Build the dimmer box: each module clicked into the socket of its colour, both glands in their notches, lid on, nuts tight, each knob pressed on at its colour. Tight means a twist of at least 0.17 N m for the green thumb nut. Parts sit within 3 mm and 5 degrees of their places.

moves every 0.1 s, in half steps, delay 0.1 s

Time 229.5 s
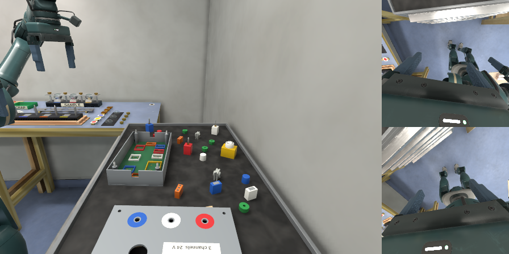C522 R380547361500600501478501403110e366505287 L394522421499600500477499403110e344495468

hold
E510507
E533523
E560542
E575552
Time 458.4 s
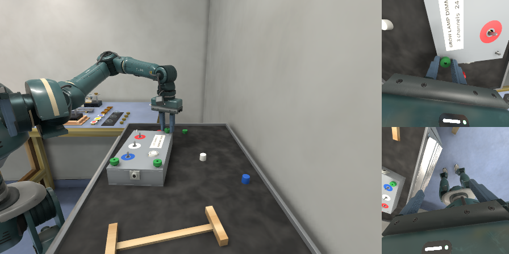C522 R408545331501600501430501429110e358503276 L483580432500600500405500533029e419520472

L500500500500534500500
L500500500500576500500
L500500500500602500500e505528510
L500500500500612502500
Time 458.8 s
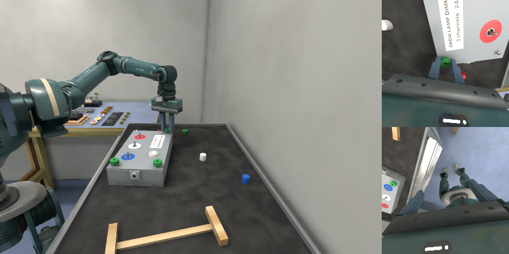C522 R408545331501600501430501429110e358503276 L482580433500600500408500539023e419521472

L500500500502614502500
L500500500502614502500e507524505
L500500500502614502500
L500500500502614502500
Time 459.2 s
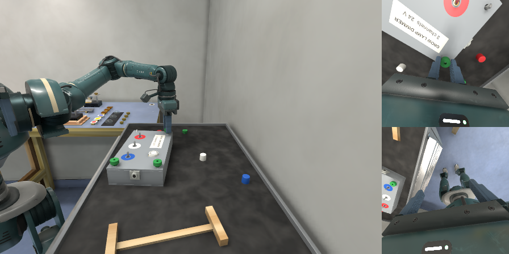C522 R408545331501600501430501429110e358503276 L482580433500600500473500596023e419526474

L500500500502614502500e508520503
L500500498502614502500
L500500498502614502500
L500500498502614500500e506516501
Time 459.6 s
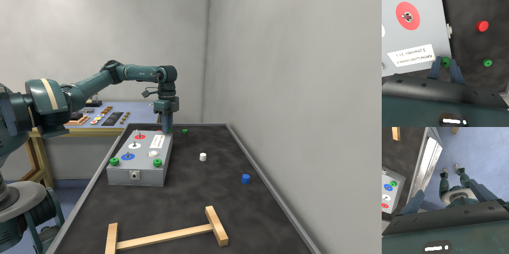C522 R408544331501600501430501429110e358503276 L482580433500600500552501585023e420531475

L500500498502614500500
L500502498502616500500
L500502498500616500500e506518501
L500502498500614502500
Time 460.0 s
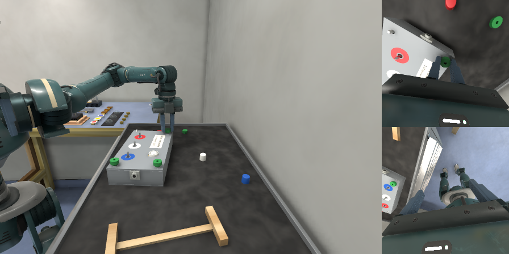C522 R408545331501600501430501429110e358503276 L483580433500600500598500520023e421534476

L500500500500490500500
hold
hold
hold
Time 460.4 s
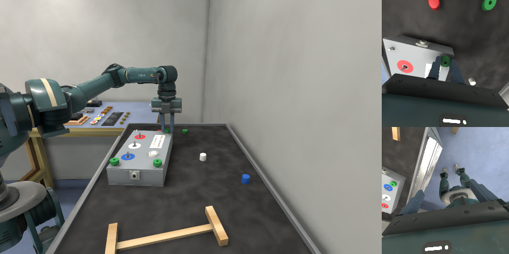C522 R408545331501600501430501429110e358503276 L483580433500600500600500503023e422534476

hold
L500500502500506498500
L500500502500514498500
L500500502502522498500
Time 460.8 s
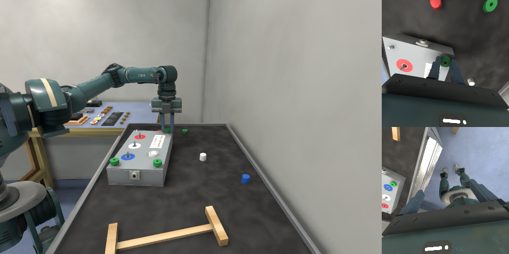C522 R408545331501600501430501429110e358503276 L483580433500600500600500502023e421534476

L500500502502528498500
L500500502500532500500
L500500502500534500500
L500500502500528500500
